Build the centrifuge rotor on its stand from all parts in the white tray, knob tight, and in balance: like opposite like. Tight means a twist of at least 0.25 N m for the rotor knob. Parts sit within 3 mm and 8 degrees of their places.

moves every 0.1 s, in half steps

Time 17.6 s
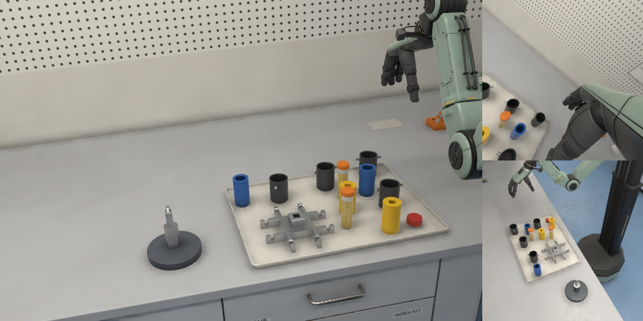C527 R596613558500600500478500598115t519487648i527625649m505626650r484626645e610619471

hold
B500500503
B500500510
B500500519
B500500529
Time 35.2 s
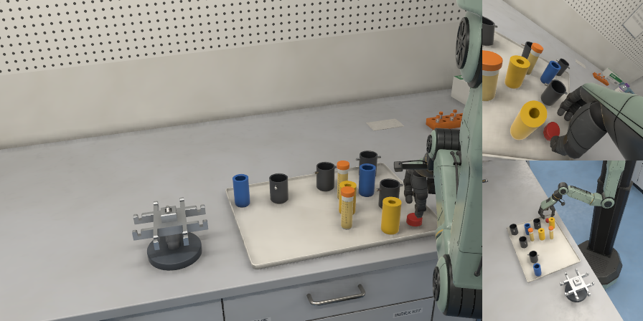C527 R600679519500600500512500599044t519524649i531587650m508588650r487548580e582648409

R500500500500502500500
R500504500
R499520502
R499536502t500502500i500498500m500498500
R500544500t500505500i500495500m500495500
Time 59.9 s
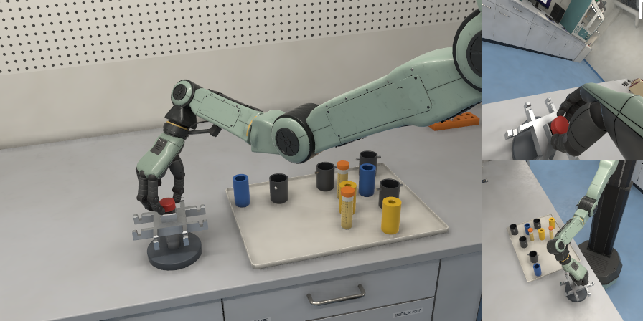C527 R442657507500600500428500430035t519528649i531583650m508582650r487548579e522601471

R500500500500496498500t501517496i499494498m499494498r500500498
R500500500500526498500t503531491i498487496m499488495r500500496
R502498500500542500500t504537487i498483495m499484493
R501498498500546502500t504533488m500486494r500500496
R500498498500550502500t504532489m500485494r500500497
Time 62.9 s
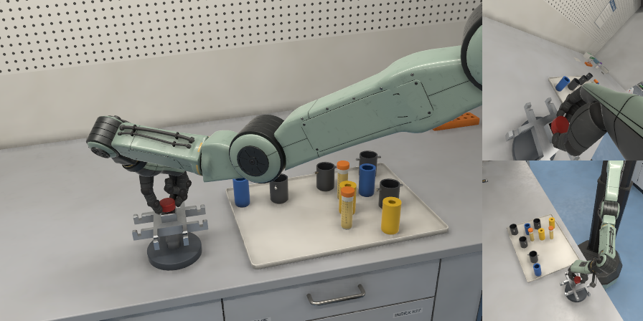C527 R442657507500600500573500569031t519531648i530581650m507580649r487552567e501595447

Rt504519496i499491498
Rt503517496i499492498m500493498
R500498500500496500500t501508498i500496499m500497499
R500498502500490500500t499500500i499500500m500501500
R500500502500478500500t500499500i500501500
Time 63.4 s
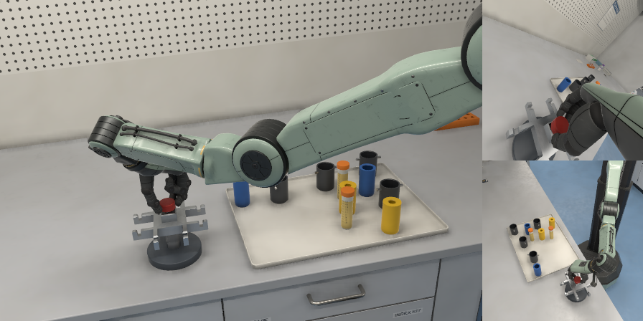C527 R442657507500600500568500573033t519529649i530581650m507581650r487552567e502597447

R500500500500464500500m500501500
R501500498500456500500t500500499i500502500m500501500
R502500500500452500500t499499500i500502500m500502500
R500502500500446500500t499495500i500505500m500506500r500499502
R500502500500436500500t500495500r500498506
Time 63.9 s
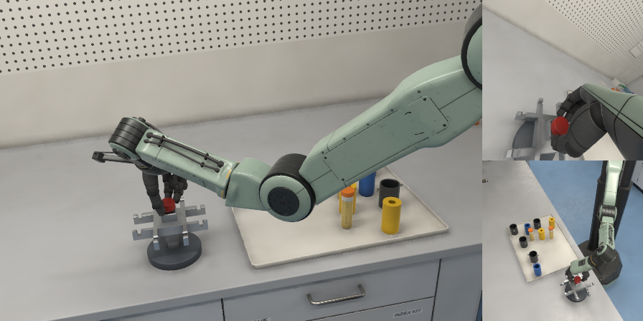C527 R442657507500600500528500596041t519525649i531586650m507586650r487552569e513613442

R502502500500426500500t500497500m501504500
R502500500500424502500r500499506
R502500501500426502500t501501500i500501500r500499506
R500500500500426502500r500499505
R500502500500426500500r500499504
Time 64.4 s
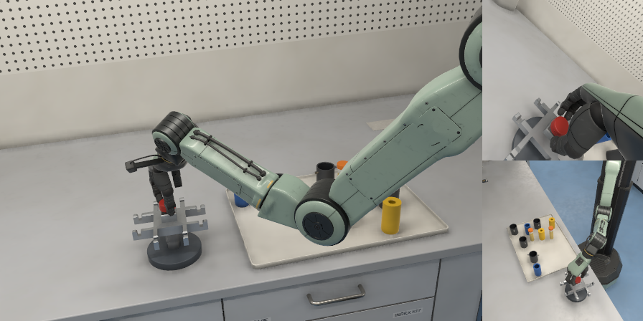C527 R442657507501600501458500591045t519524649i531588650m508588650r487549578e529627441

R500502500498428500500
R500500502499430502500
R500502502499430502500
R500500500498430500500
R500500500498430500500
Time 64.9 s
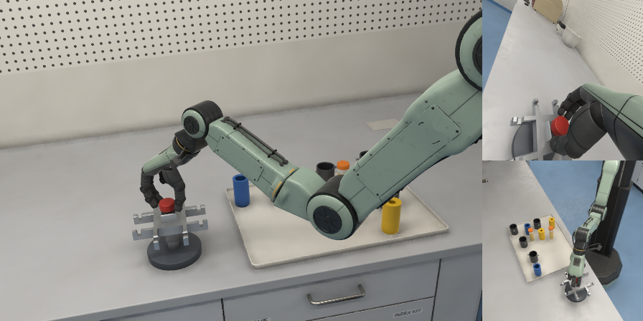C527 R443657507501600501410500544045t520524649i531588650m508588650r487549580e535629447

R498500500496430501500
R500502502496428501500
R500500502498428500500
R500500500498428500500
R500498500496426499500t500501500i500499500m500499500
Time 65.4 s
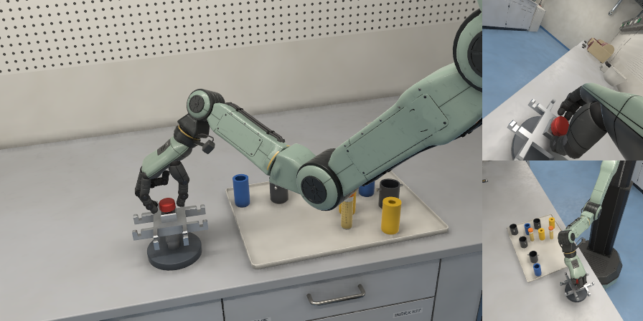C527 R442657507500600501403500477045t520524649i531588650m508588650r487549580e532620459

R500498500496434499500t500505500i500496500m500495500
R500498500498444500500
R500500500498450500500t500504500i500496500m500495500
R500498500498452499500t500499500i500496500m500495500
R500498500500460498500i500496500
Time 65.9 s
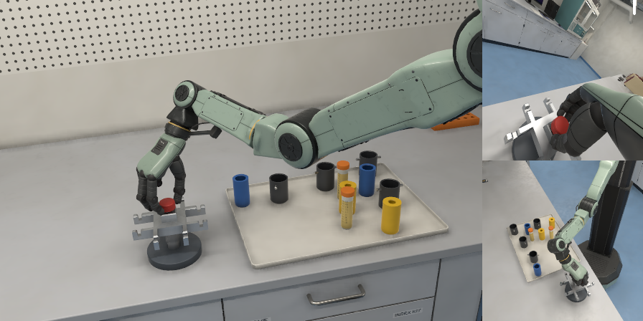C527 R442657507500600500427500432036t520527649i531583650m508582650r487549580e523603470

R500498500500472500500t500508498i500497499m500497499r500500499
R502500500500502500500t502524494i499491497m499491496r500500497
R502498500500530500500t503537488i498485495m499485493r500500496
R502498500500544500500i498484496m499485494
R500498498500546500500t504535488i498483495m500484494r500500497
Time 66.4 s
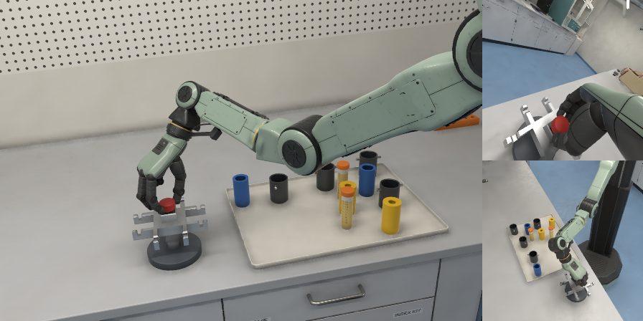C527 R443657507500600500417500445030t519532648i531581649m507580649r487549576e525606469

R500498498500552500500t504531490i498484496m500485495r500500497
R500498498500562500500t504528491i498486496m500486495r500500497
R500498498500572500500t504524493i498489497m500489496r500500497
R500498498500576502500t503519495i498492498m500492497r500501497
R500500498502574501500t503516496i498493499m500493498r500501497
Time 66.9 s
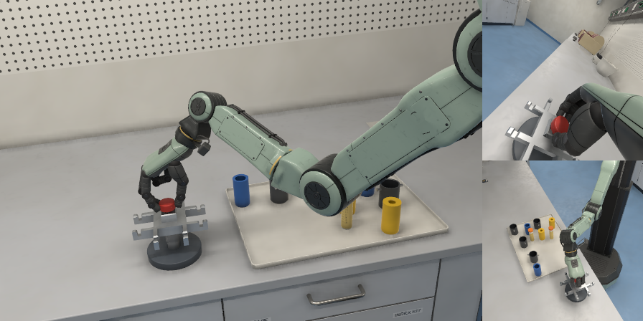C527 R443657507500600499400500505030t519531648i531581649m508580649r487549571e533622457

R500500498502574500500t503515497m500494498r500501497
R498500499500572500500t502513497i499493498
R498500499500572500500r499501498
R500500498502572500500i499494498r499502499
R498500499502570500500t503514497
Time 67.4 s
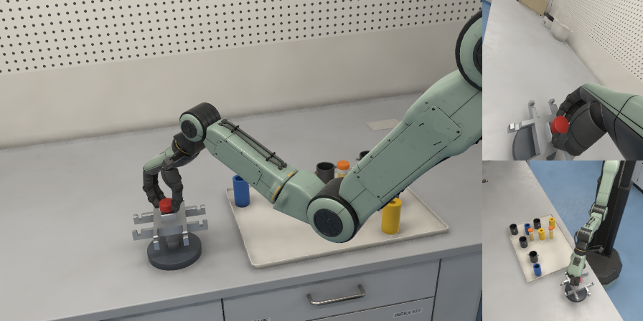C527 R443657507499600499426500567031t519531648i531581649m508580650r486551568e535629445

R498498499501570498500t503517496i499492498m500492497
R498498500501570498500t503518495i499491498m499491497
R498498500501572498500t503519495
R498498499501574498500
R498498500502576500500m500492497
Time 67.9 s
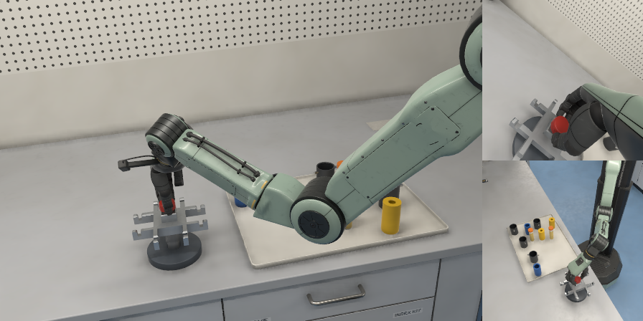C527 R443657507500600499478500598030t520531648i531581649m507580649r486552568e527625440

R498498500502576500500t502518495
R498498500500574498500
R498498500500572498500
R498498500501562498500
R498498500500550498500
